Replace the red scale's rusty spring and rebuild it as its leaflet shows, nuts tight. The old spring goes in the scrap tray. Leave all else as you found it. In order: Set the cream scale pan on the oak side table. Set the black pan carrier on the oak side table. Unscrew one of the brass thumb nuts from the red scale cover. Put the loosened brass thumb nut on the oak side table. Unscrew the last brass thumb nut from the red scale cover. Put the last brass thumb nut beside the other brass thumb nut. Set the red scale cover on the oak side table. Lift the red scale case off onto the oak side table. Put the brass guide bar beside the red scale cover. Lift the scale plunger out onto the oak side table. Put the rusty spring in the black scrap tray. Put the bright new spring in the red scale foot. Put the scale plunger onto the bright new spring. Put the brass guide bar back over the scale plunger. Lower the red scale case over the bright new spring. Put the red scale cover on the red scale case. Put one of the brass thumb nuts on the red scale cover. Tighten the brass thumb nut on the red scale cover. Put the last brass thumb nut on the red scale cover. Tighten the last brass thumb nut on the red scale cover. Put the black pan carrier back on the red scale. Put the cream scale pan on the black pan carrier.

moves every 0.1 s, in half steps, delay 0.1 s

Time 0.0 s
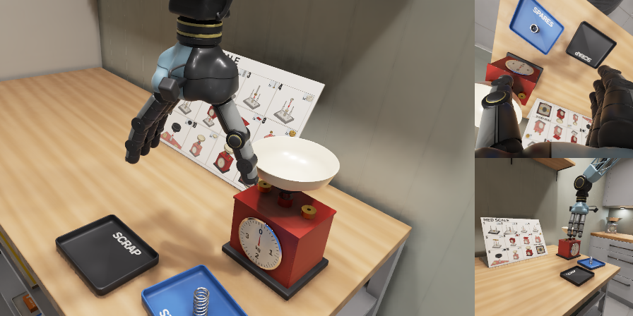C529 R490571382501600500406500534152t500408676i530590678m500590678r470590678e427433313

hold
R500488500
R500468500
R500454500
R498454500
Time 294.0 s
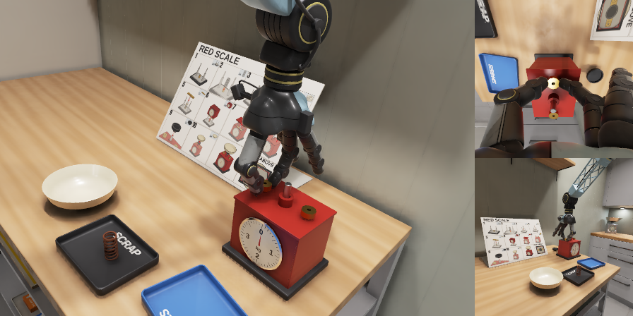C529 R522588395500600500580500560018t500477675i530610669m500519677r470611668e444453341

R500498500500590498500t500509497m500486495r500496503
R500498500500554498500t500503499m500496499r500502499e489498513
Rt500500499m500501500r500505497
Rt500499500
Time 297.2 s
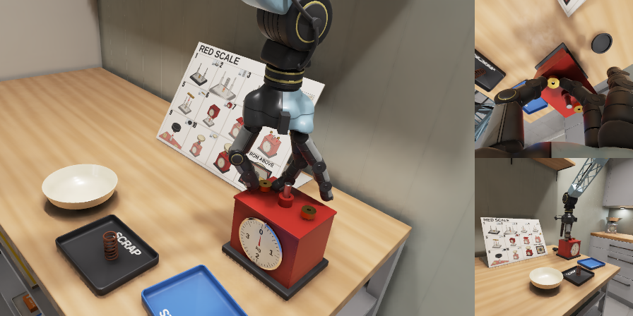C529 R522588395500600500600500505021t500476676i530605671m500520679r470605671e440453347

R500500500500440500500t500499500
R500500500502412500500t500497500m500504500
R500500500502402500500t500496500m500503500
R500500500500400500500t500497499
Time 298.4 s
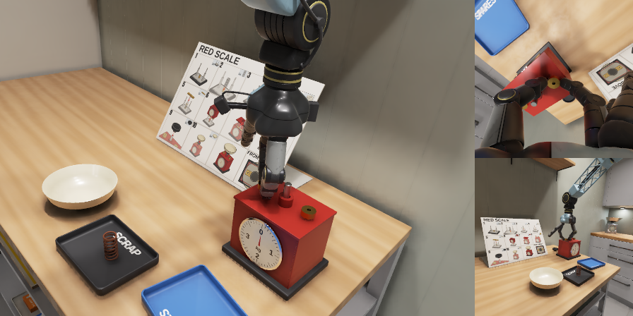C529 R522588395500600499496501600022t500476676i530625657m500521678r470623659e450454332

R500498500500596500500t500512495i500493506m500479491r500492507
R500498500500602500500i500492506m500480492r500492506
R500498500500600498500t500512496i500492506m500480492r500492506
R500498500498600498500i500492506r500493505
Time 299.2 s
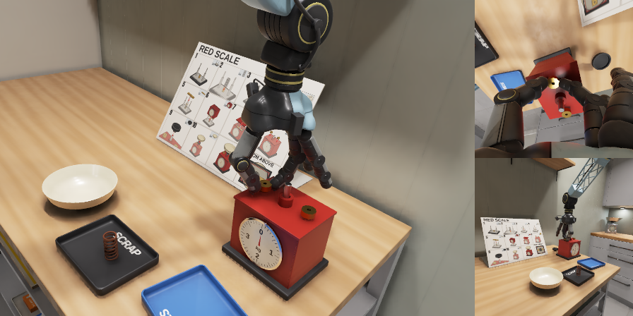C529 R522588395500600500595500530018t500477675i530608669m500518677r470608671e442453345

R500498500t500500499i500505497m500501500r500504498
Rt500499500i500505497
R500498500500490500500
R500498500500458500500t500499500m500501500
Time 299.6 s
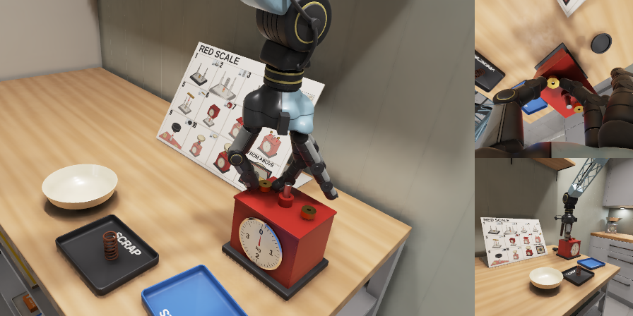C529 R522588395500600500600500505022t500475675i530610668m500520678r470610669e440453347

R500500500500424500500t500499500m500502500
R500500500500404500500t500498500
R498500500500400502500
R498500500500402502500e528502461
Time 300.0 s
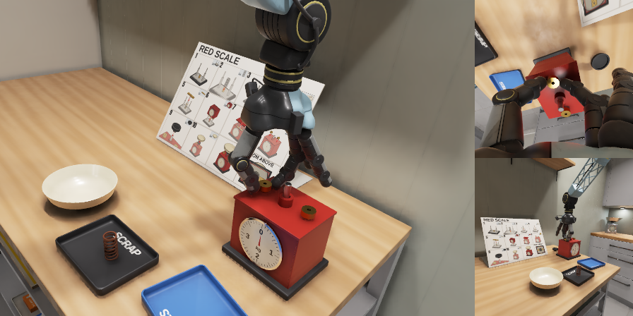C529 R522588396500600500588500548024t500474675i530611668m500521678r470608670e442452343

R500500500500402500500i500503498m500502500r500505496
R500500500500402500500t500502500i500514489m500498500r500517487
R498500500500402502500t500504500m500497500
R500500500500414502500
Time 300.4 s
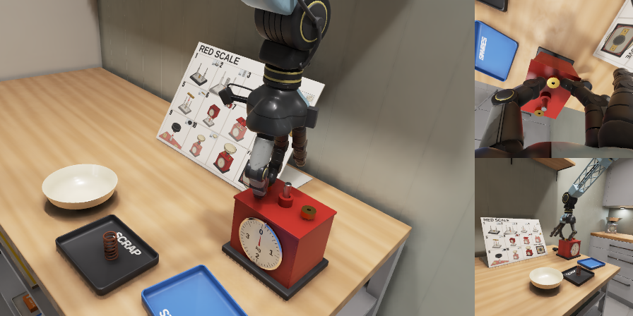C529 R522588396500600500535500594026t500473675i530615665m500523678r470610669e448453336

R502500498502450500500t500501500m500501500
R500498500502496500500t500502499i500499500m500494498r500503497
R498498500500548500500t500508497i500493506m500486495r500498502
R500500500498584500500t500513495i500493506m500478491r500494505
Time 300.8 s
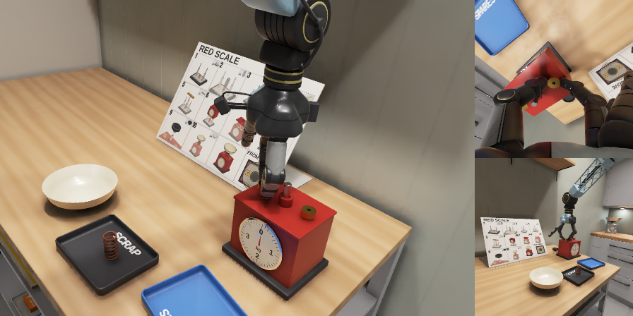C529 R522588395500600500499500600022t500476675i530624657m500522678r470622659e450453332

R500500500498600500500i500492506m500480492r500492507
R500498500500602500500t500513496i500492506m500480492r500491507
R500498498500600498500i500492506r500492506
R500498498498600498500i500492505
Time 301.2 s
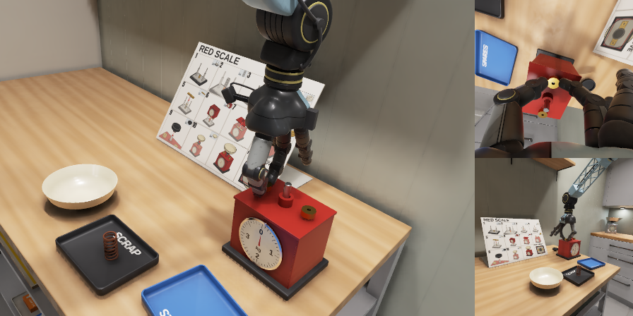C529 R522588396500600500566500575018t500477675i530614665m500519677r470613667e444453340

R500498500498600500500i500492505r500497502
R500500500500600500500i500492505r500498501e481502528
R500498500500578498500t500506498i500499501m500490497r500499500
R500498500500538498500t500501500i500504497m500501500r500502499
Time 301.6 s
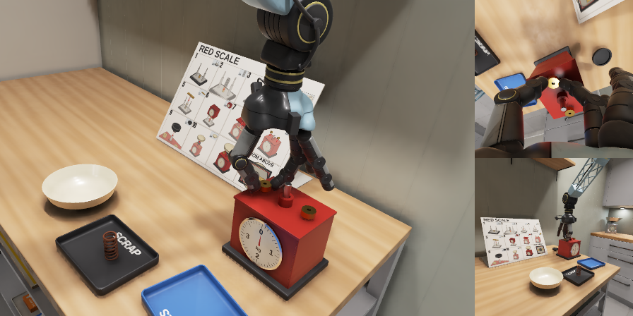C529 R522588395500600500598500521018t500477675i530606671m500519677r470609670e441453345

R500500500t500499500r500501499
Rm500501500r500500501
R500500500500476500500t500499500i500502499r500501500
R500500500500440500500m500501500
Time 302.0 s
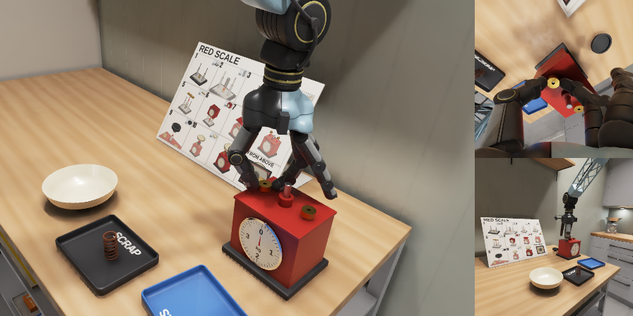C529 R522588395500600500600500505022t500475676i530609668m500521678r470609669e440453347

R500500500500412502500t500498499m500502499
R500500500500402502500
R500500500500400500500m500501500
R500500500500400500500
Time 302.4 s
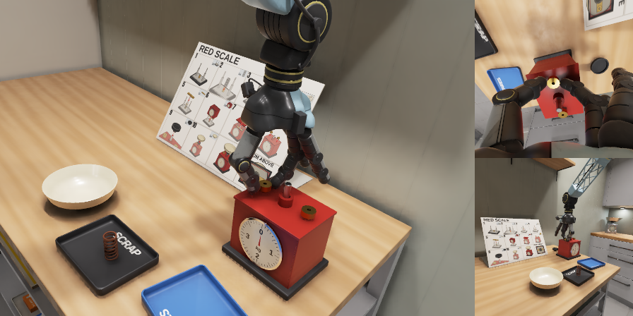C529 R522588395500600500583500555025t500474675i530610668m500522677r470609670e443453342

R498500500500402500500t500499501i500515489m500501501r500514489
R498500500500402502500t500502501m500498501r500516487
R498498500502404502500m500497501
R500498500502430500500t500504500
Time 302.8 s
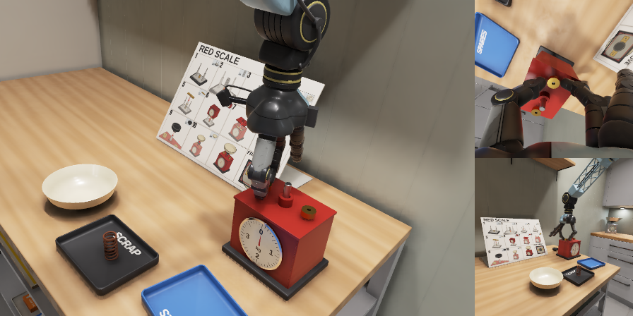C529 R521588396500600499527500596026t500473675i530621660m500523678r470617664e448453335

R502500500500468500500t500504500
Rt500503499i500499500m500493497r500503497
Rt500508497i500496504m500485494r500499500
Rt500512495i500493506m500479491r500495504
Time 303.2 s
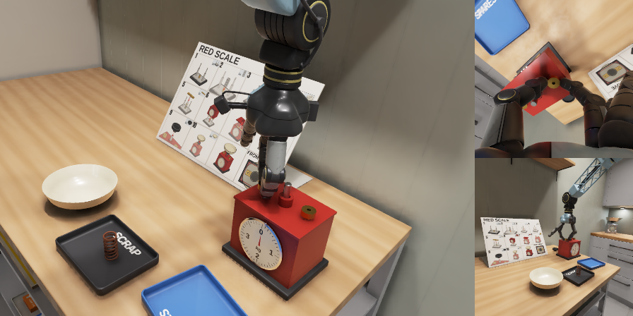C529 R522588396500600500495500600021t500476676i530624657m500521678r470621660e450454332

R500500500500528500500i500492506r500493505
R500498500500568500500t500513496i500492506m500479492r500494504
R500498500500594498500i500492506r500496503e481494526
R500498500500600498500i500492505
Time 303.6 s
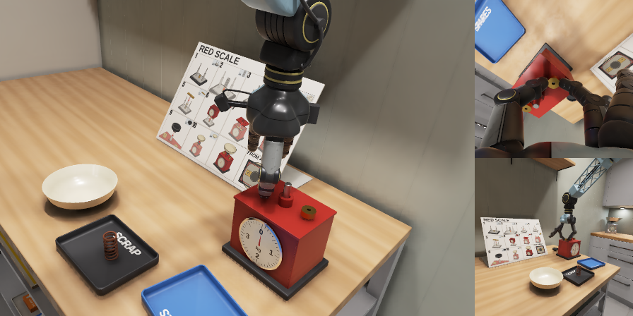C529 R522588396500600500517500599018t500477675i530615664m500519677r470609669e449453334

R500498498500600500500t500513495i500492505r500502499
R500500498500600500500t500512495i500492505m500481492
R500500498498598500500t500511496i500492505m500482493
R500498500498598500500i500492505m500483493
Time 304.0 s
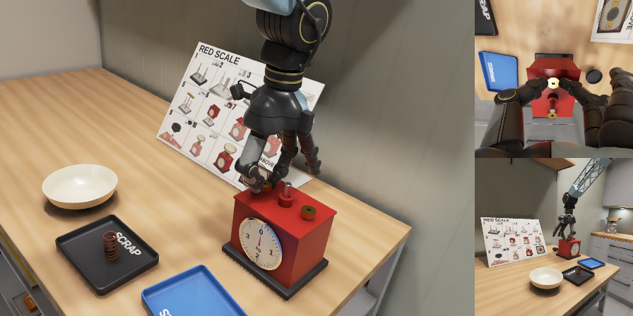C529 R522588395500600500578500563018t500477675i530607670m500519678r470608670e444453340

R500498500498594500500t500509497i500495503m500486495
R500498500500564498500t500503499i500501499m500495498
Rt500500499i500505497m500501500
R500498500500502500500t500499500
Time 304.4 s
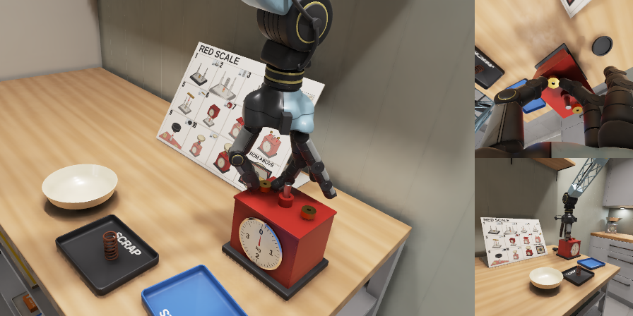C529 R522588395500600500600500506019t500477675i530600674m500519678r470609670e440453347

R500500500500492500500
R500500500500462500500t500499500m500501500
R500500500500426500500t500498500m500503500
R500500500500406500500t500497500
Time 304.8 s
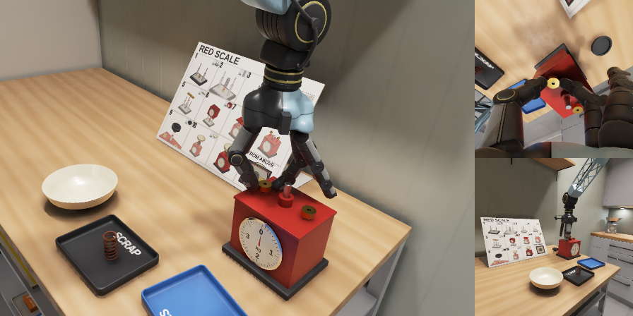C529 R522588395500600500599500515022t500475675i530604672m500521678r470609670e440453346

R500500500500402502500t500498500
R498500500500402502500
R500500500500402500500i500509495m500502500r500506495
R500500500502402500500t500502500i500520485m500497500r500516487
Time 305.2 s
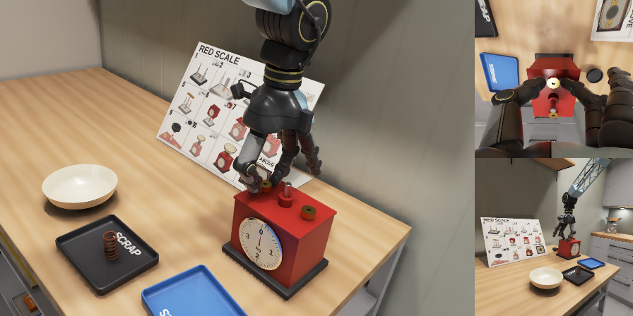C529 R522588396500600500567500574027t500473676i530605672m500523678r470609670e445453340

R498498500502400502500t500504500m500496500
R498500498500410502500e526506463
R500500500500446500500t500504500
R500500500500492500500t500502499i500505495m500494498r500501499
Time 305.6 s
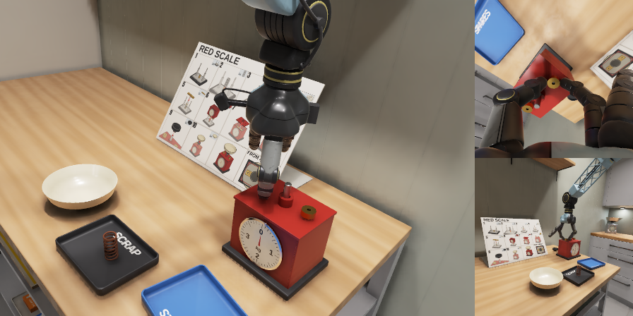C529 R522588395500600500504500600023t500475676i530619662m500521678r470623658e450453332

R500500502500544500500t500507498i500502498m500486495r500494505
R500500500500582500500t500512495i500498502m500479491r500493506
R500498500500600498500i500495504m500479491r500492506
R500498498500602498500t500514495i500494504m500479492r500492506
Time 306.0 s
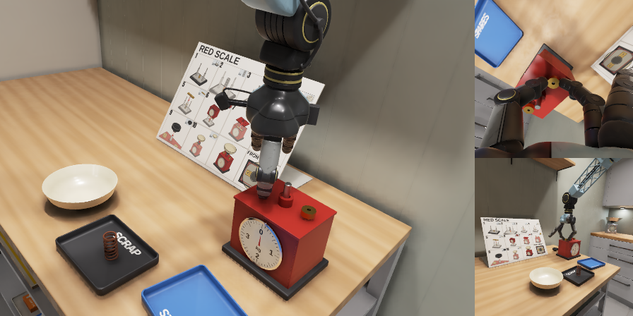C529 R522588396500600500525500597019t500477675i530617664m500519678r470620661e449453334

R500498500500600500500i500494504r500492506
R500498500498600500500i500494504r500492505
R500498500498598500500i500492505r500492505
R500498498498598500500t500513496i500492505m500480492r500492505
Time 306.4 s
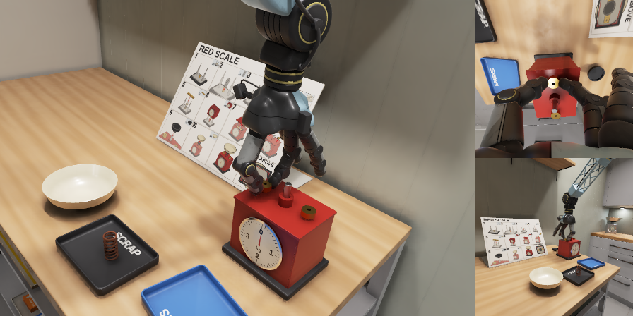C529 R522588395500600500583500556018t500477675i530610668m500518678r470611668e443453342

R500498498500580500500t500507498i500498501m500489496r500498502
R500498500500544500500t500501500i500504497m500499500r500504498
Rt500499500i500506496m500501500
R500500500500498500500r500504497
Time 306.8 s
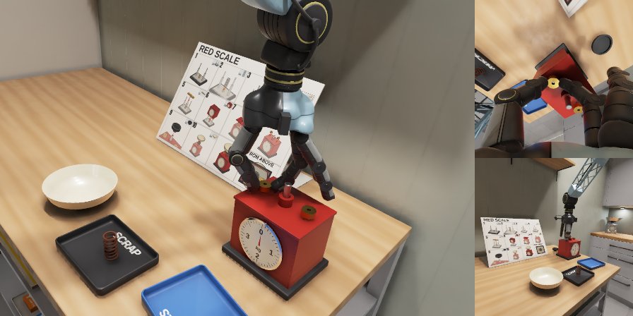C529 R522588395500600500600500505019t500477676i530605671m500519678r470607671e440453347

R500500500500478500500t500499499m500500499
R500500500500444500500m500501499
R500500500500414500500t500497500m500503500
R500500500500402500500t500497500
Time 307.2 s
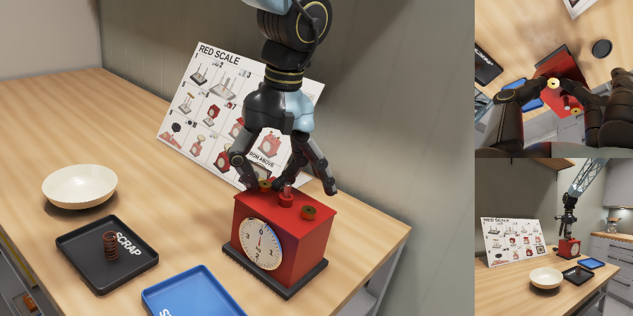C529 R522588395500600500598500522022t500475675i530610669m500521678r470610668e441453346

R498498500502400500500m500502500e526500459
R498498500502402500500t500499500i500503498m500502500r500502498
R500500500500402500500i500515488m500499500r500514489
R500502500500402500500t500504500m500496500
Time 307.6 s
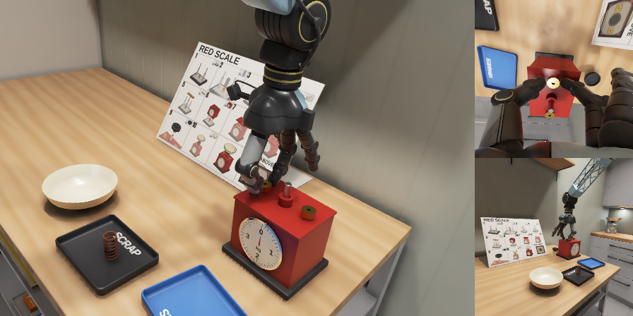C529 R522588395500600500560500580027t500472675i530610668m500523678r470611668e446452338

R498502500500402502500
R500498498500426502500
Rt500504500m500501500
R500500500500520500500t500501499i500500501m500495498
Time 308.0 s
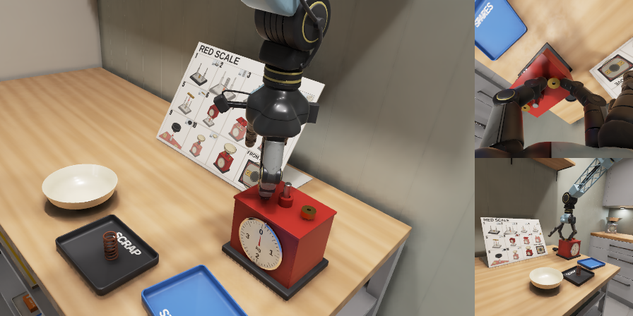C529 R521588395500600500499500600023t500475675i530624657m500521678r470624657e450454332

R500500500500566500500t500506498i500496504m500486495r500496504
R500500502500594498500t500511496i500493506m500478492r500493506
R500498500500602498500t500512496i500493506m500478492
R500498498500600500500t500513495i500492506r500492506
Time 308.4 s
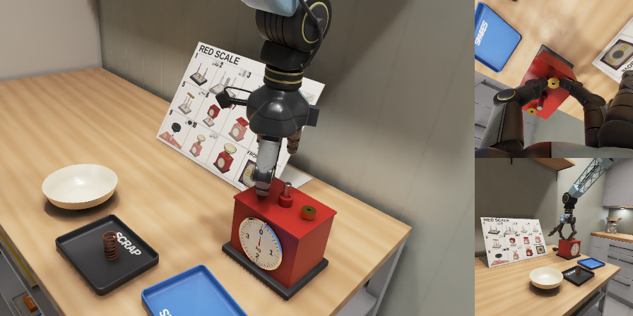C529 R522588396500600500534500594019t500477675i530621660m500519677r470622660e448453336

R500498498500598500500i500492506r500492506
R500498500498600500500i500492506r500492506e481498530
R500498500498600500500i500492505r500492505
R500498498500594500500t500510497m500484494
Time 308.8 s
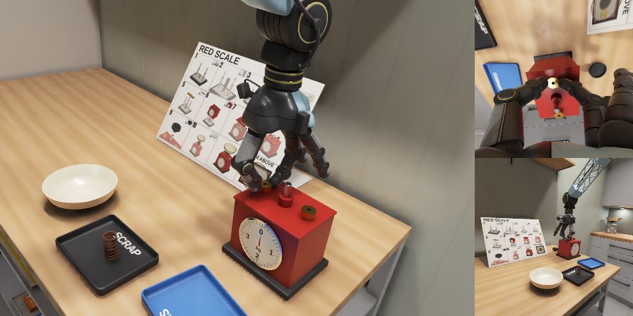C529 R522588395500600500592500540018t500477675i530611668m500519678r470611668e442453344

R500498500500562498500t500504499i500501500m500494498r500501500
Rt500499500i500506496m500501500r500505497
Ri500505497
R500500500500494500500i500503497m500501500r500503497
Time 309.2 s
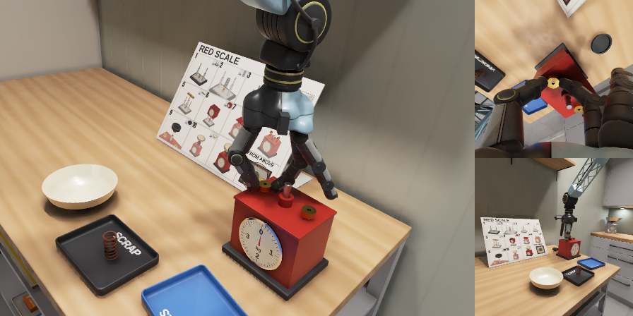C529 R522588395500600500600500504020t500476675i530612668m500519678r470612668e440452347

R500500500500462500500t500500499i500504497
R500500500500426500500t500498500i500504497m500502500r500506496
R500500500500406500500t500498500
R500500500500402502500t500498500r500505496
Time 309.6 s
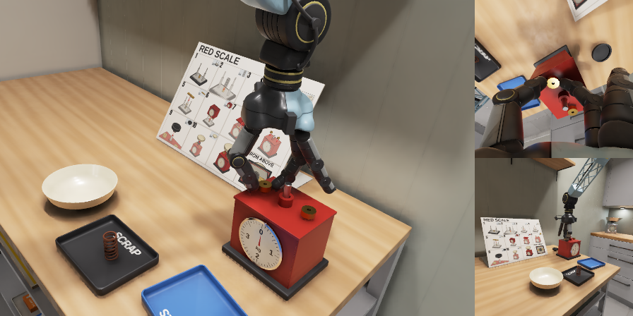C529 R522588396500600500595500530023t500475675i530610669m500521678r470609670e442452344

R498500500500400502500i500504497r500504496
R500500500500400500500i500505496m500502500r500505496
R498498500502402500500t500501501i500514488m500497500r500514489
R498498500500402502500t500503501
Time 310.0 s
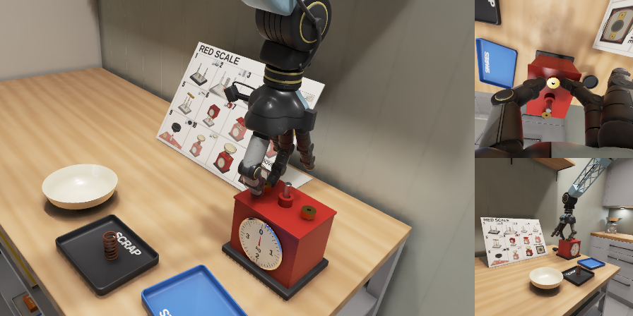C529 R522588396500600500553500585026t500473675i530611668m500522678r470611668e446453338

R500500498500412502500
R500500500500446500500t500505500m500499500
R498500500500480500500t500503499i500506495m500494498r500502498
Rt500507497i500502498m500486495r500498501
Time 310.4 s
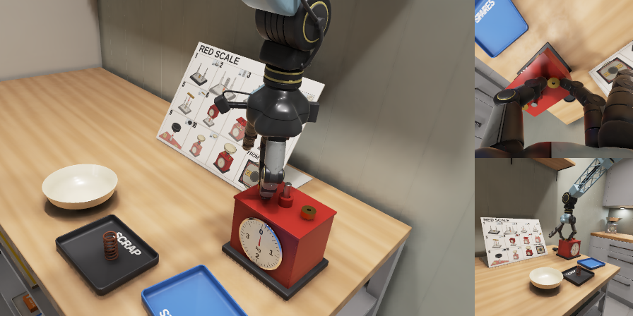C529 R522588395500600500497500600022t500475676i530619662m500521678r470623659e450453332

Rt500512495i500497502m500478491r500494505
R500498500500510500500i500492506r500492506
R500498500500544500500t500513495i500492506m500478491r500494505
R500498500500580500500i500492506r500495503
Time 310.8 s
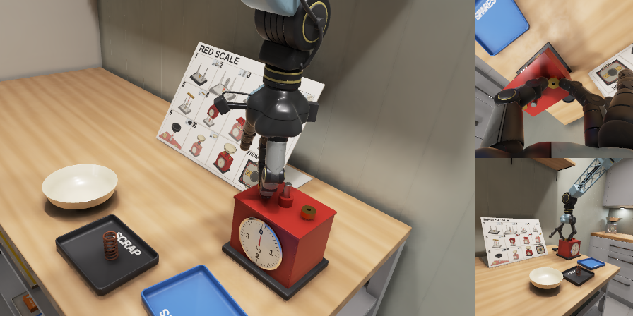C529 R521588396500600500498500600018t500477675i530617663m500519678r470614666e450454332

R500498500500598498500i500492505r500498501
R500498498500600498500i500492505m500479492r500498501e479496528
R500498498500600500500i500492505r500494504
R502498498500600500500t500512496i500492505m500480492r500493504
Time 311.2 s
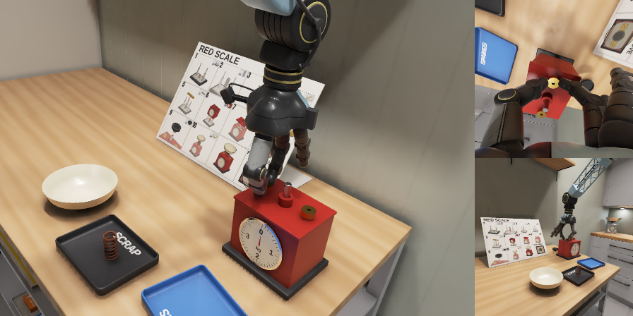C529 R522588396500600500557500582018t500477675i530608670m500518678r470609669e446453338

R500498500498598500500
R500498500498598500500
R500498498498584500500t500507498i500499500m500489496r500501500
R500498498500548498500t500501500i500502499m500498500r500502499
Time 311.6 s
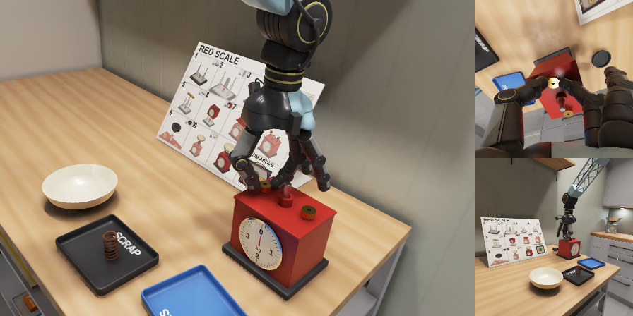C529 R522588395500600500597500525018t500477675i530600674m500518678r470602673e442453345

Rt500500499m500501500
R500498500500498500500t500499500
R500500500500482500500m500501499
R500500500500448500500t500499500
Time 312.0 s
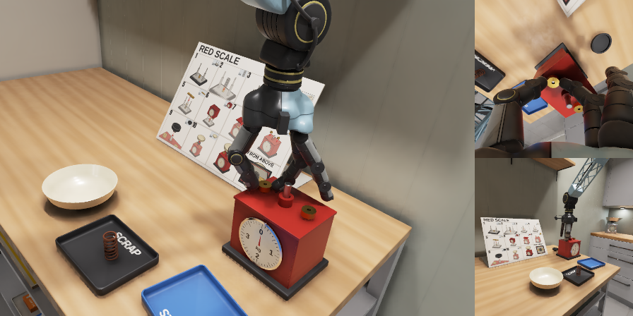C529 R522588395500600500600500505022t500475676i530602673m500520678r470603673e440453347

R500500500500416500500t500497500m500503500
R500500502500402502500
R498500502500400502500
R498500500500402500500i500505497m500502500r500505497
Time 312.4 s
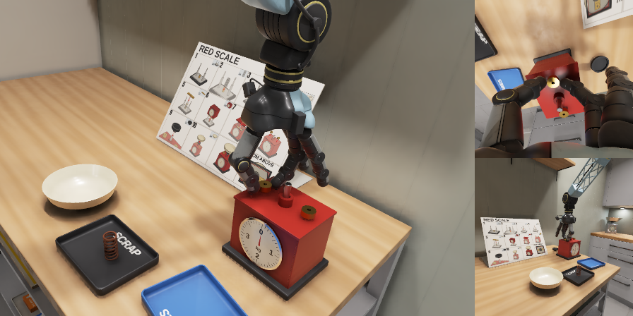C529 R522588396500600500580500560026t500473676i530602673m500522678r470604672e444453341

R498500500502402500500t500501500i500522483m500499500r500521484
R500500500502402500500t500504500i500522484m500496500
R500500498500402502500t500505500m500496500
R498500500500424500500r500506495e523506468
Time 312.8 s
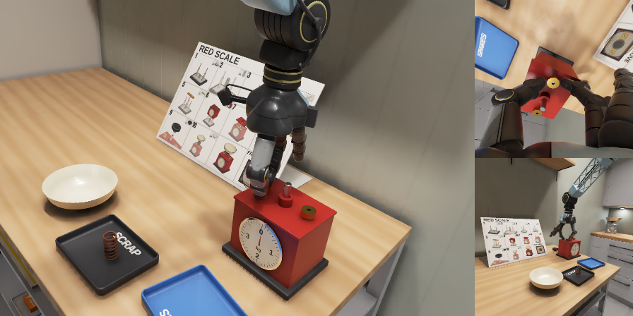C529 R522588396500600500531500595026t500473676i530618662m500522678r470619662e448453335

R500500500500462500500t500501500m500496499
R500498500500512500500t500506498i500497503m500488496r500495504
R500500500500562500500t500511496i500493506m500480492r500493506
R500500500500592500500t500509496i500491508m500484493r500493506
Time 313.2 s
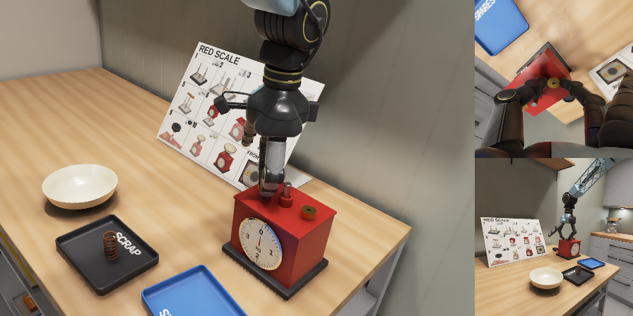C529 R522588396500600500506500600020t500476676i530624658m500519678r470622659e449453333

R500498498500602500500t500510496i500492507m500484493r500492506
R500498498498600500500t500511496i500492506m500482493r500492506
R500498498498600500500t500512496i500492506m500481492r500492506
R500498498498600500500i500494504r500492505
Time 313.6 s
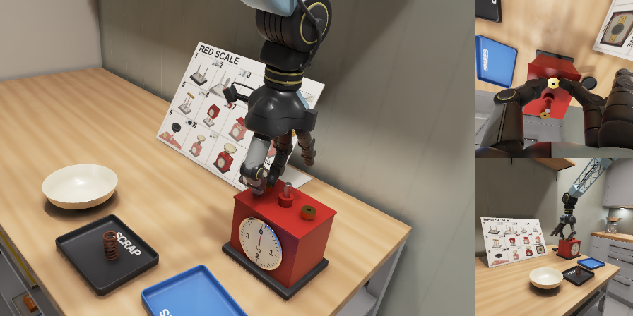C529 R522588396500600500564500577018t500477675i530614666m500519677r470614665e446453339

R500498498500600498500i500494504r500492505
R500498500500596498500i500497502r500492505
R500498500500566498500i500496502r500492505
R500498500500528500500r500492504
